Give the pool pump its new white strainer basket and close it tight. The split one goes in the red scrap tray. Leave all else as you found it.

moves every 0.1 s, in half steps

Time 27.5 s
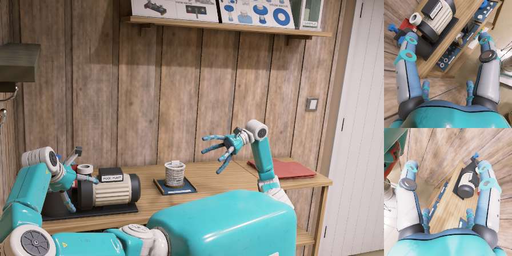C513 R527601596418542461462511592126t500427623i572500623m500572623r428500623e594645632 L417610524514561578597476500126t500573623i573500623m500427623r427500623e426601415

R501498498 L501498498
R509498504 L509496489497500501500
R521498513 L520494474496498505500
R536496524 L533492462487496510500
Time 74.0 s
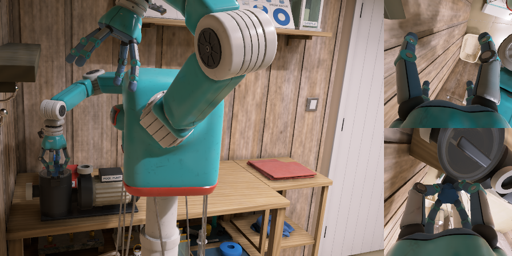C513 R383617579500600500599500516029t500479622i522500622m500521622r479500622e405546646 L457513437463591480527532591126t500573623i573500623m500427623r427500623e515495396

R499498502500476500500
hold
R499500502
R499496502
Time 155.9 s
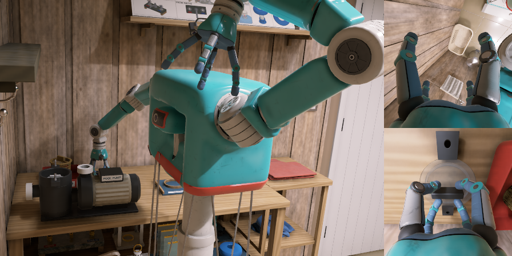C513 R398662690500600500410500544040t500473623i527500623m500527623r473500623e447562663 L505513441468591472508532595126t500573623i573500623m500427623r427500623e571495413

hold
hold
hold
Rt500506500i495500500m500494500r505500500
hold
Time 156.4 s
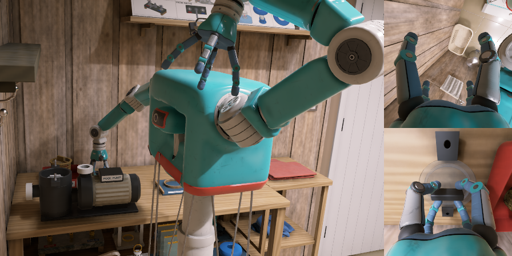C513 R398663690500600500410500544038t500474624i526500623m500526624r474500623e447563663 L505513441468591472508532595126t500573623i573500623m500427623r427500623e571495413

Rt500506500i495500500m500494500r505500500
Rt500506500i495500500m500494500r505500500
Rt500506500i495500500m500494500r505500500
Rt500506500i495500500m500494500r505500500
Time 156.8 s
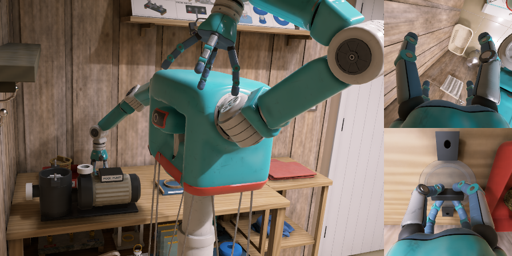C513 R398663690500600500410500544025t500481624i521500623m500520624r479500623e447563663 L505513441468591472508532595126t500573623i573500623m500427623r427500623e571495413

Rt500501499i495500500m500494499r505500500
Ri495500500m500499499r503500500
Rt500508496i492500496m500490495r508500496
Rt500521489i476500485m500473484r524500485
Rt500530481i464500471m500462470r536500471
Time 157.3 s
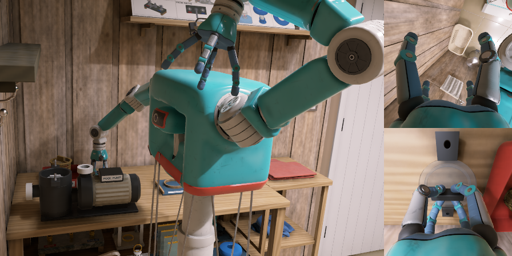C513 R398663690500600500410500544018t500485623i516500623m500516623r484500623e447563663 L505513441468591472508532595126t500573623i573500623m500427623r427500623e571495413

Rt500530478i462500467m500460465r538500467
R500492500
R499486502r538500467
R499470502
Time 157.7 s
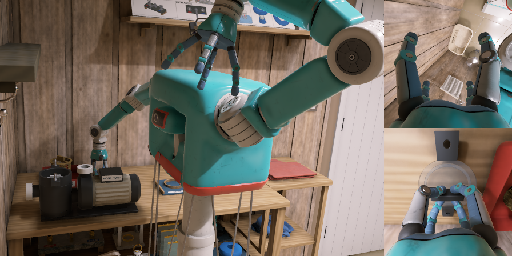C513 R398662690500600500410500544016t500486622i515500622m500515623r484500622e447562663 L505513441468591472508532595126t500573623i573500623m500427623r427500623e571495413

R500452500
R501428498
R502406496
R498392490
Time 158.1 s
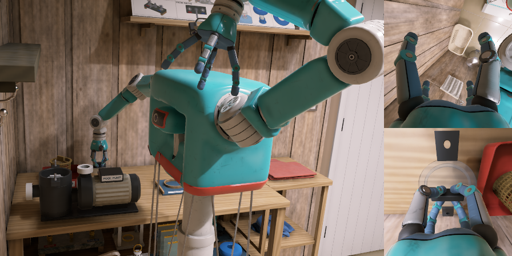C513 R398650690500600500410500544016t500486622i515500622m500515623r484500622e449548667 L505513441468591472508532595126t500573623i573500623m500427623r427500623e571495413

R494390478
R492398458
R485414433
R480430414
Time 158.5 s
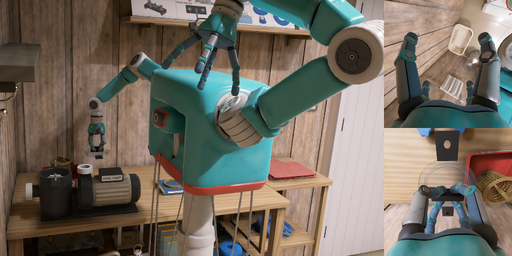C513 R396628683500600500410500544016t500486622i515500622m500515623r484500622e450526667 L505513441468591472508532595126t500573623i573500623m500427623r427500623e571495413

R477444404
R477452399500500500500
R478454398
R477456399
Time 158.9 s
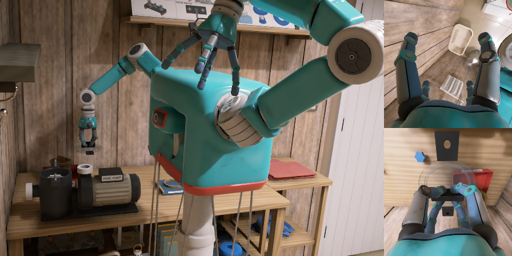C513 R392617661500600500410500544016t500486622i515500622m500515623r484500622e449518664 L505513441468591472508532595126t500573623i573500623m500427623r427500623e571495413

R476460397500500500500
R475468394
R475476394t500528479m500460464r538500466
R474482392
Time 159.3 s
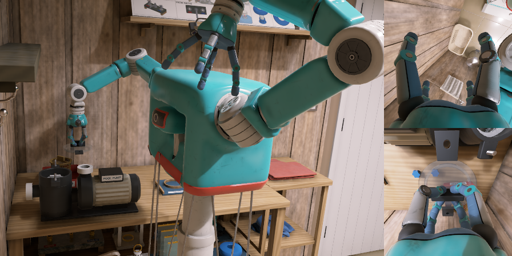C513 R386609636500600500410500544016t500486622i515500622m500515623r484500622e445525664 L505513441468591472508532595126t500573623i573500623m500427623r427500623e571495413

R474486392
R474488390499500502500e444572472
R474488390e440564462
R477494399
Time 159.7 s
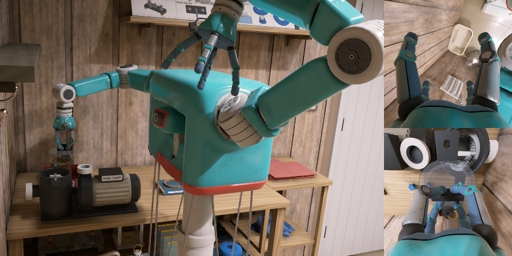C513 R380607611500600500410500544016t500486622i515500622m500515623r484500622e434541659 L505513441468591472508532595126t500573623i573500623m500427623r427500623e571495412

R481508414
R487518438
R493524469
R498520488
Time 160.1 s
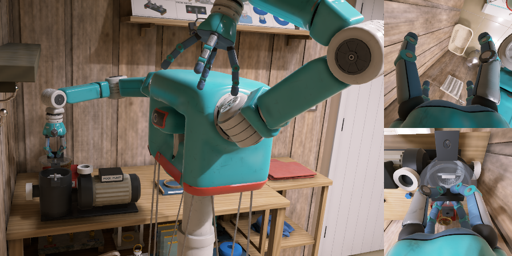C513 R377610598500600500410500544016t500486622i515500622m500515623r484500622e426551651 L505513441468591472508532595126t500573623i573500623m500427623r427500623e571495413

hold
R502500501t500528480i463501467m499460464r538501466
hold
hold
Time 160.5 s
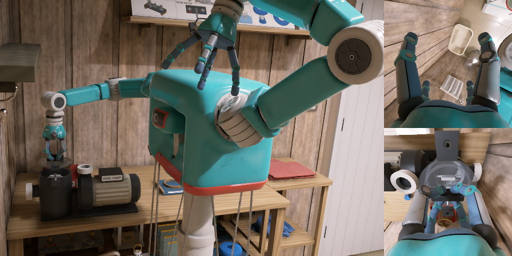C513 R377612597500600499410500544016t500486622i515500622m500515623r484500622e426552651 L505513441468591472508532595126t500573623i573500623m500427623r427500623e571495413

R501506503502502501500
R501516503
R502518501
R500516500
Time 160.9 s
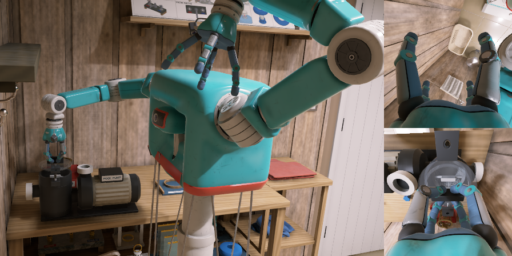C513 R377615597500600500411499545016t500486622i515500622m500515623r484500622e426553651 L505513441468591472508532595126t500573623i573500623m500427623r427500623e571495413

R500518500
R502520501
R502520501
R502520501
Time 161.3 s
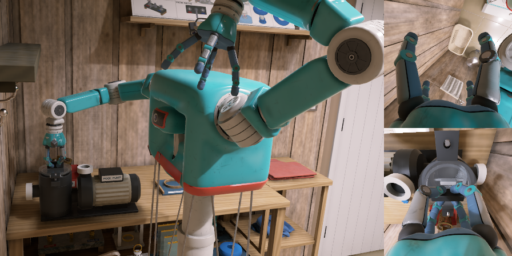C513 R377620597500600500411500545016t500486622i515500622m500515623r484500622e426556650 L505513441468591472508532595126t500573623i573500623m500427623r427500623e571495413

R502516501
R500508500
R500502500
hold
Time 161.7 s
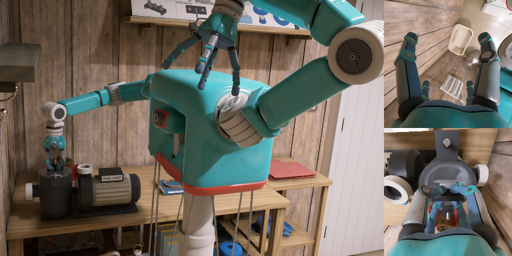C513 R377622597499600501411499545016t500486622i515500622m500515623r484500622e426557650 L505513441468591472508532595126t500573623i573500623m500427623r427500623e571495413

R502502501
hold
Rt500522487i469501477m499467476r532501477
Rt500508496i488500494m500487494r512500494
R502504501t500499500i501500500m500501500r499500500
Rt500498500i502500500m500502500r498500500
R504500502t500497500i503500500m500503500r497500500
R504482502t500496500i504500500m500504500r496500500
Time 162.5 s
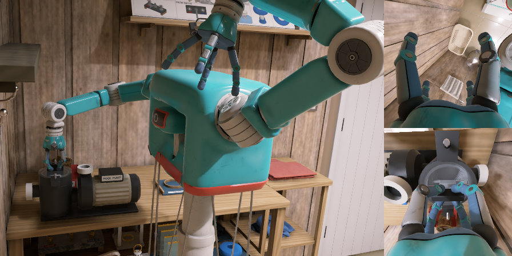C513 R377622597499600500411499545023t500482623i518500623m500518623r481500623e426557650 L505513441468591472508532595126t500573623i573500623m500427623r427500623e571495412

R504460506t500487500i513500500m500513500r487500500
R513446527500492506500t500479499i521500500m500520499r480500500
R525450554503484514500t500484500i516500501m500516500r485500501
R539470583509468525500t500492500i509500500m500509500
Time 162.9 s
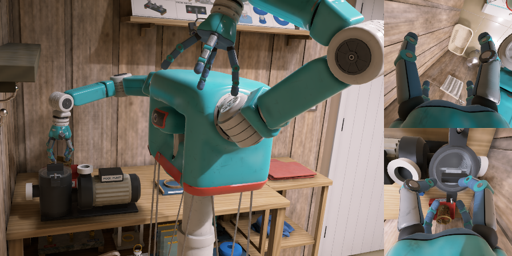C513 R380613605492600502407492537059t500463623i536500623m500535623r465500623e431548656 L505513441468591472508532595126t500573623i573500623m500427623r427500623e571495413

R547490602515452532500
R551502606522442526500r499500500
R548506602525442517500
R545514601524444504500
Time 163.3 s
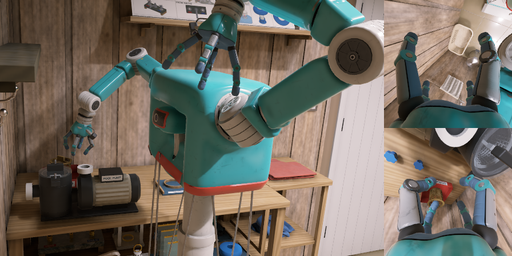C513 R390614629472595510404473493060t500463623i537500623m500537623r463500623e447523664 L505513441468591472508532595126t500573623i573500623m500427623r427500623e571495413

R541526599522446494500
R533556583517446485500
R526584563509446478500
R517596548502446470500
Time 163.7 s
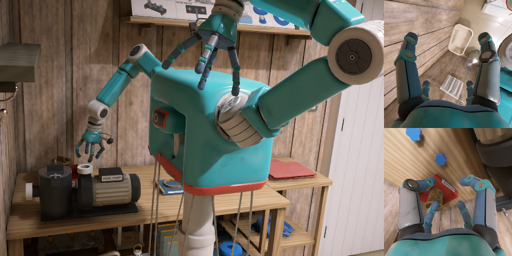C513 R397628646480597510413487453060t500463623i537500623m500537623r463500623e449519665 L505513441468591472508532595126t500573623i573500623m500427623r427500623e571495412

R512596540494448467500
R508590527489456469500
R509586519488468476500
R506568511493480486500
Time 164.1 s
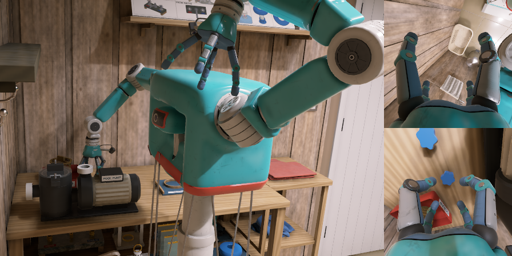C513 R399648651499600500428499431060t500463623i537500623m500537623r463500623e448540667 L505513441468591473508532595126t500573623i573500623m500427623r427500623e571495412

R504548506
R501524503
hold
hold
hold
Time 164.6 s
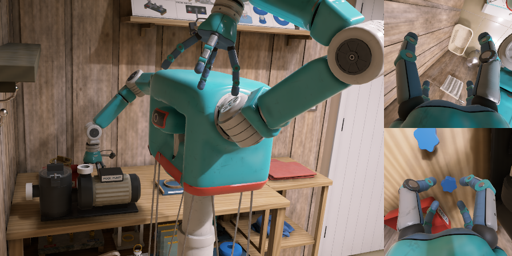C513 R399653652500600500430500429060t500463623i537500623m500537623r463500623e447547667 L505513441468591472508532595126t500573623i573500623m500427623r427500623e571495412

hold
hold
R499512497500516500500t500505500i496500500m500495500r505500500
R499526497500532500500
R499536497500536500500i495500500e490530492
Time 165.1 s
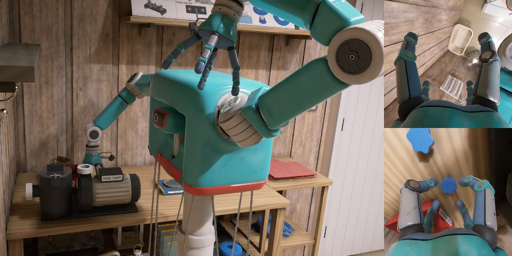C513 R399656651500600500422500438054t500466623i535500623m500534623r466500623e447550666 L505513441468591472508532595126t500573623i573500623m500427623r427500623e571495413

R500536500500530500500t500506499i491500499m500491498r510500498e495532491
R501530498500516500500t500501500i498500500m500499500r501500500e499530493
R502520501
R500510500
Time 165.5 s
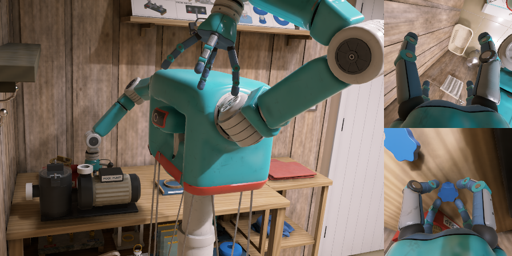C513 R399662651500600500414500449046t500470623i530500623m500529623r471500623e446555665 L505513441468591472508532595126t500573623i573500623m500427623r427500623e571495412

hold
hold
hold
Rt500508500i492500500m500492500r509500500
Rt500505500i496500500m500495499r505500499
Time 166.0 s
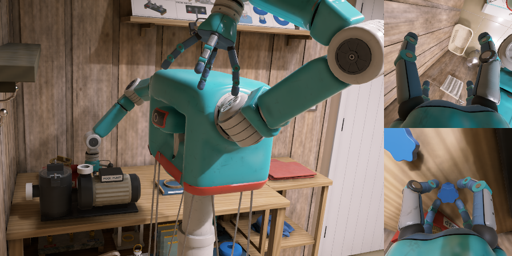C513 R399663651500600500414500449046t500470623i530500623m500530623r470500623e446556665 L505513441468591472508532595126t500573623i573500623m500427623r427500623e571495412

Rt500513496i482500494m500481493r520500493
Rt500505500i496500500m500495500r505500500
Rt500501501i502500501m500501502r497500501
Rt500510496i485500494m500487495r514500494
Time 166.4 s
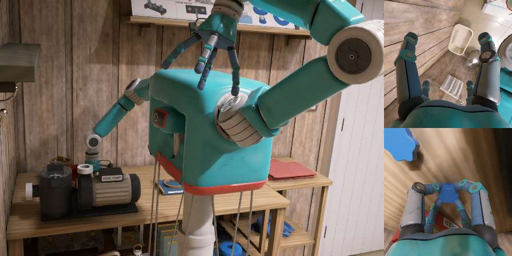C513 R399663651500600500414500449034t500476623i524500623m500523623r477500623e446556665 L505513441468591472508532595126t500573623i573500623m500427623r427500623e571495412

Rt500521488i469500481m500470481r531500481
Rt500527482i462500472m500462471r538500472
R500494500i463500473m500464473r536500474
R500486500t500526483m500464473r536500474
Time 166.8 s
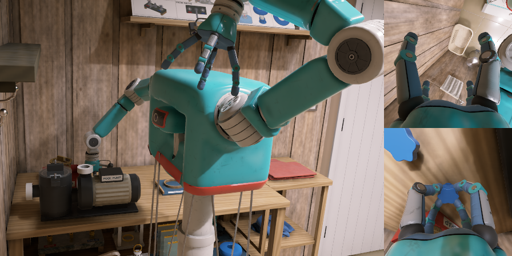C513 R399663651500600500414500449029t500479622i522500621m500521621r479500621e446556665 L505513441468591472508532595126t500573623i573500623m500427623r427500623e571495412

R500472500500498500500
R499456497501494503500
R495440491506476507500
R489428485510448513500
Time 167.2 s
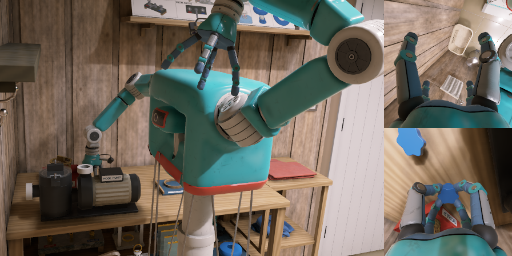C513 R398654650497600502418499442029t500479621i522500621m500521621r479500621e447548666 L505513441468591472508532595126t500573623i573500623m500427623r427500623e571495412

R486424481515428515500
R485428479519418517500
R484432476521416513500
R484432476524414510500
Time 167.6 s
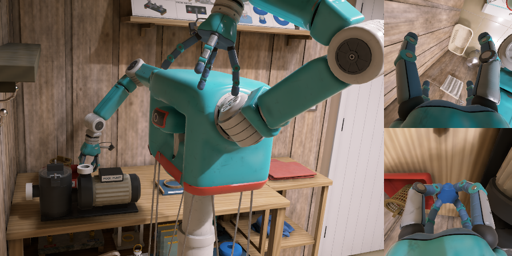C513 R395639646483598510464503407029t500479621i522500621m500521621r479500621e447534667 L505513441468591472508532595126t500573623i573500623m500427623r427500623e571495412

R481428477524412506500
R481426477522408498500
R480424474522404494500
R478424474524404490500
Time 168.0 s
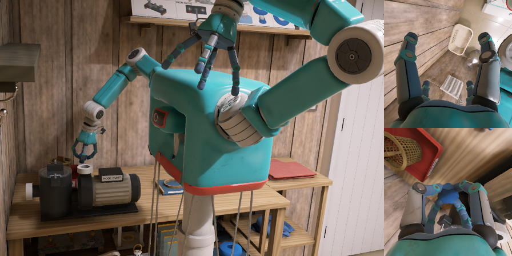C513 R391623641474596512531520407029t500479621i522500621m500521621r479500621e447522665 L505513441468591472508532595126t500573623i573500623m500427623r427500623e571495412

R476428470521404487500
R471434466518406484500
R466446462513408479500
R462458456507410477500i463501473m500463472
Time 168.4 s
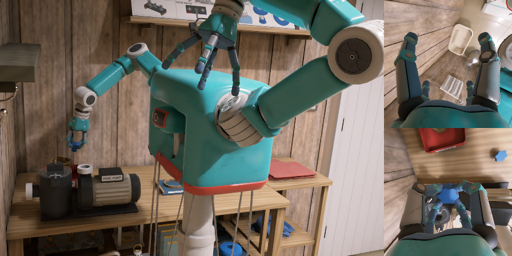C513 R385609633478597508585523453029t500479621i522500621m500521621r479500621e447519664 L505513441468591472508532595126t500573623i573500623m500427623r427500623e571495412

R457466452504412476500
R455470451502414475500
R456478449499424476500
R454488448500438480500
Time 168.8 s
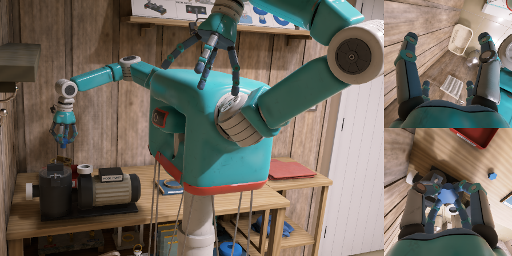C513 R376603622494600501599506512029t500479621i522500621m500521621r479500621e437533661 L505513441468591472508532595126t500573623i573500623m500427623r427500623e571495412

R464504457499458487500
R481518477500480494500i463501473m501463472r535501475
R496520494
R502508501499500502500
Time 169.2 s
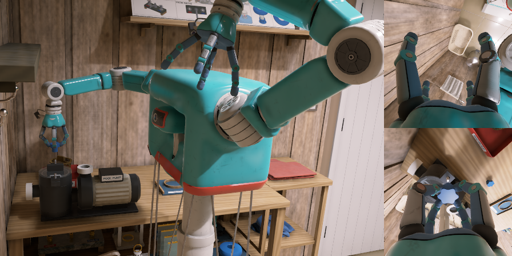C513 R371606616501600501595499531029t500479621i522500621m500521621r479500621e430542656 L505513441468591473508532595126t500573623i573500623m500427623r427500623e571495412

R504500502
hold
R500498500
R500506500
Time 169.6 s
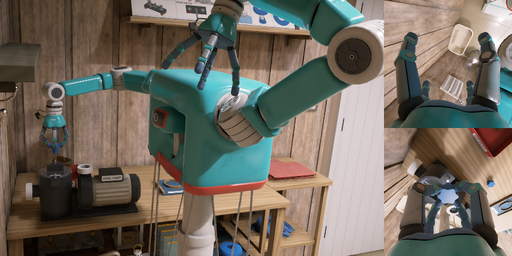C513 R371606616500600500595500531029t500479621i522500621m500521621r479500621e430542656 L505513441468591472508532595126t500573623i573500623m500427623r427500623e571495412

R500518500
R500528500
R500534500
R502532501
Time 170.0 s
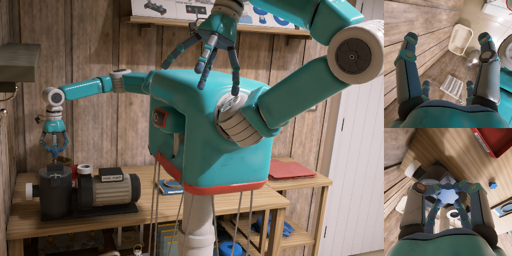C513 R371612616500600500595500531029t500479621i522500621m500521621r479500621e430545655 L505513441468591472508532595126t500573623i573500623m500427623r427500623e571495412

R502524501i463501473m501463471r535501475
R502518501i463501473m501463471r535501475
R500516500i463501473m501463471r535501476
R500512500i463501473m501463471r535501476
